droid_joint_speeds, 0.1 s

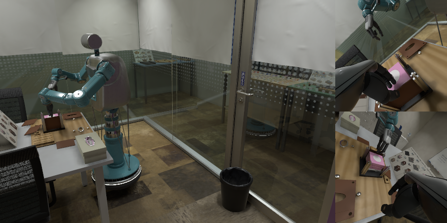R joints 22 53 -12 126 66 -77 -6, 418 -249 950, 0 0 -100, 71 71 0, 17, tips 15 24 124, 15 69 125, 6 44 74. L joints 61 31 -62 89 86 -68 -42, 475 71 892, -4 -3 -100, -5 100 -2, 16, tips 15 -31 124, 21 -62 125, 4 -63 126. Torso joints 318. Base. Camera 530 2005 1517, -45 -82 -34, -87 49 -2

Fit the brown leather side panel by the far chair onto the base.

[0.02, -0.01, -0.01, 0.01, -0.01, -0.01, 0.02, 0.82, 0.000, 0.000, 0.000, 0.000, 0.000, 0.000, 0.000, 0.000, 0.000, -0.13, 0.67, 0.18, 0.82, -0.21, 0.15, 0.83, 0.83, 0.000, 0.000, 0.000, 0.000, 0.000, 0.000, 0.000, 0.000, 0.000, -0.002, 0.000, 0.000, 0.00]
